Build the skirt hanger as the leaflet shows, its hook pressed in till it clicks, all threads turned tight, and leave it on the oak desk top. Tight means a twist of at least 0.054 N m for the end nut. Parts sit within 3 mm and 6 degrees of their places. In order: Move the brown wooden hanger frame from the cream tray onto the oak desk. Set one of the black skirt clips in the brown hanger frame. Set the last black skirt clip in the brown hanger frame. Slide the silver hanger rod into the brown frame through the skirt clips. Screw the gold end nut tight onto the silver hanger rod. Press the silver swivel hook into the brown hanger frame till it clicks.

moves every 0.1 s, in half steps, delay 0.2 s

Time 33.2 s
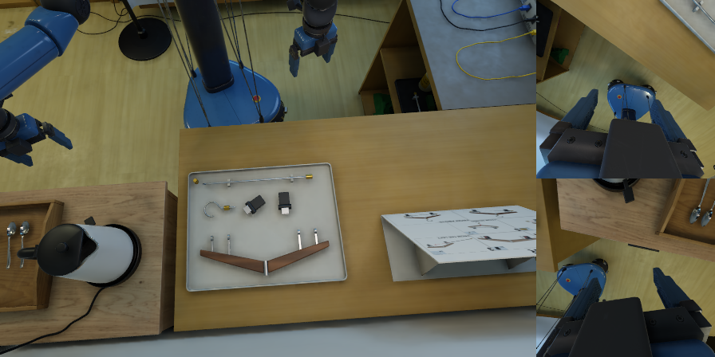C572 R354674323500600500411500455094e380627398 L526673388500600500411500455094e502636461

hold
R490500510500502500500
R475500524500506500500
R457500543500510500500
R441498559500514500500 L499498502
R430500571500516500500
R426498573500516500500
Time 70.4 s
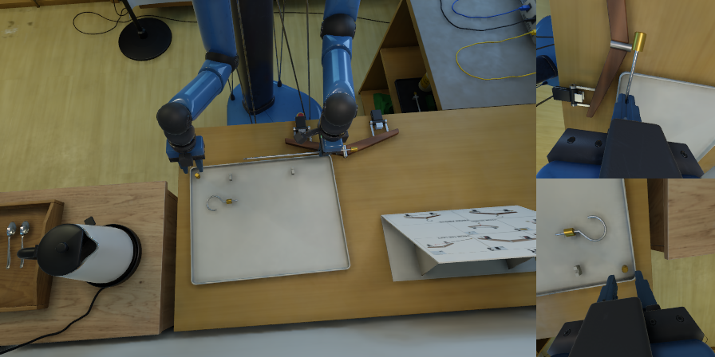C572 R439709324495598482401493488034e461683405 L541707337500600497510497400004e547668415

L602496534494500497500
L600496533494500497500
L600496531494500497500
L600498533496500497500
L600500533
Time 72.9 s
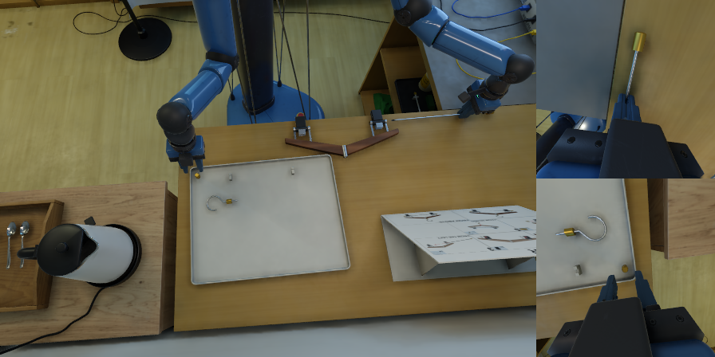C572 R439709324495598482401493488034e461683405 L661724378500600500509500400004e599661428

hold
hold
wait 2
R498500500502488502491
R498500498503472505500
R500502498503456507500
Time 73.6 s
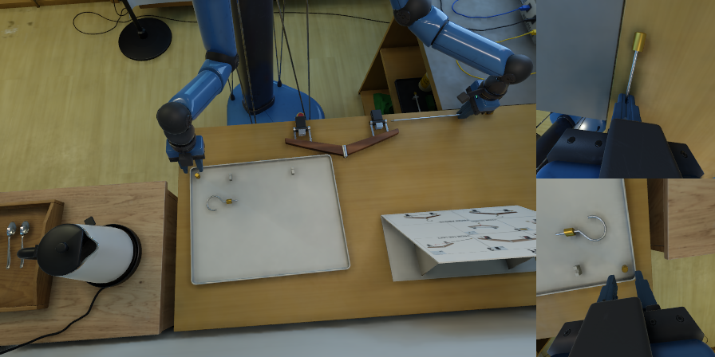C572 R439709324495598482401493486034e461683405 L661724378500600500509500400004e598661428

R500502498502442510500
R498502498502436510500
R499500496502434510500
R499500496502434512500
R499502496502434512500
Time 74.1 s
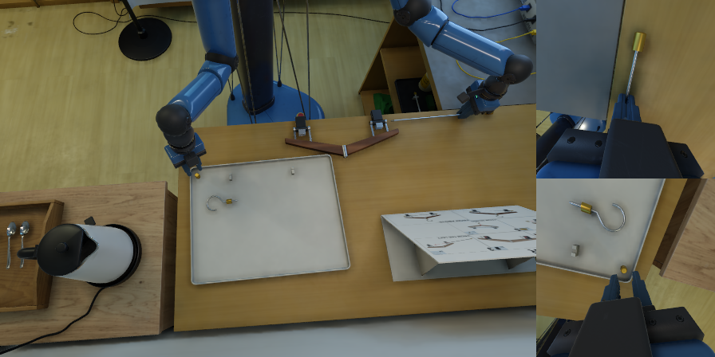C572 R439709323496598483421486441025e461683404 L661724378500600500509500400004e598661428

R498502498502434510500
R500502498502434510500
R501502496502436512500
R499502496502440512500
R498500498503454509500
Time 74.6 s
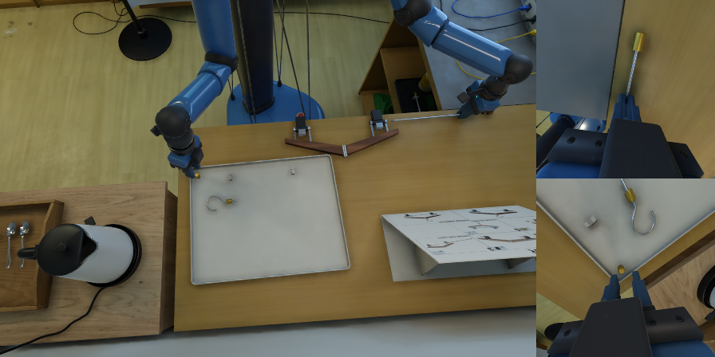C572 R439710322496598483472482406025e461683404 L661724378500600500509500400004e598661428

R500500500501470504500
R500500500502484502500
hold
hold
hold
